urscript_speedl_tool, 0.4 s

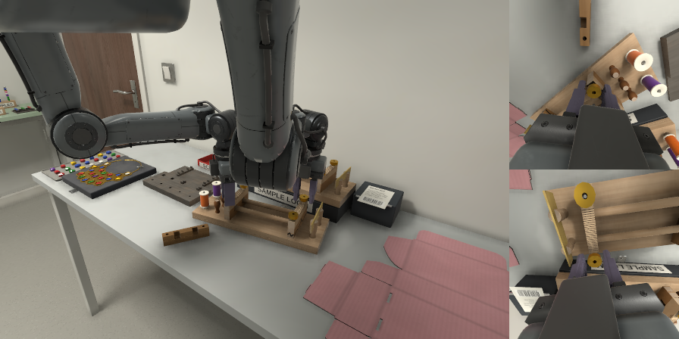R 142 412 711, 0 100 0, -93 0 37, 33. L -71 412 704, 0 100 0, -25 0 97, 33. Base. Camera 503, 0 42 91, 100 -1 0

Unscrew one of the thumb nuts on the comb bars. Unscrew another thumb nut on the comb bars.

speedl(in_tool([-0.001, 0.000, 0.001, 0.00, 0.00, -0.01]), a=5) # right
rq_move(250) # right
speedl(in_tool([0.000, -0.001, 0.000, 0.00, 0.00, 0.00]), a=5) # left
rq_move(255) # left
set_base([0.000, 0.000, 0.000])
